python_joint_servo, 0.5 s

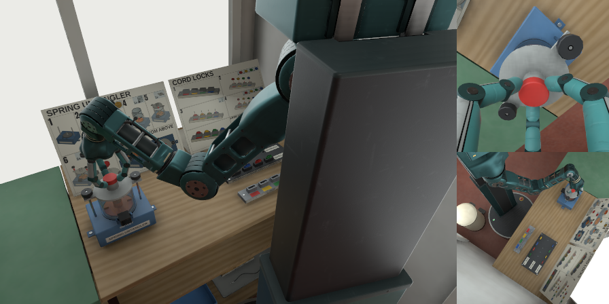R joints -64 30 98 -23 -93 -152, 328 422 180, 1 1 -100, -88 -47 -1, 31, tips 0 -23 152, 22 13 152, -20 12 152. Torso joints 699. Base. Camera -381 247 759, 78 -18 -60, -23 -97 0
arm.servo_j([-1.125, 0.527, 1.711, -0.397, -1.631, -2.649])
arm.gripper.move(0.031)
arm.move_thumb(0.000, -0.023, 0.152)
arm.move_index(0.022, 0.013, 0.152)
arm.move_middle(-0.020, 0.012, 0.152)
torso.move(0.699)
base.move(0.000, 0.000, 0.000)

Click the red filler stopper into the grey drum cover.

arm.servo_j([-1.124, 0.514, 1.674, -0.394, -1.590, -2.632])
arm.gripper.move(0.016)
arm.move_thumb(0.000, -0.001, 0.141)
arm.move_index(-0.006, -0.003, 0.135)
arm.move_middle(0.008, -0.004, 0.135)
